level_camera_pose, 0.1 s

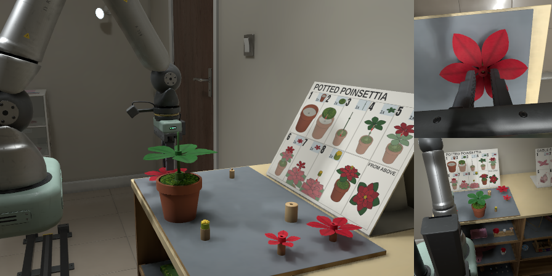R -103 292 1005, 0 100 0, -34 0 94, 20. Base. Camera 1178, 0 22 98, 100 1 0
R474573501500600500466500594020 B500500500

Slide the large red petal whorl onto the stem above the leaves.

R474576501500600500465500594020
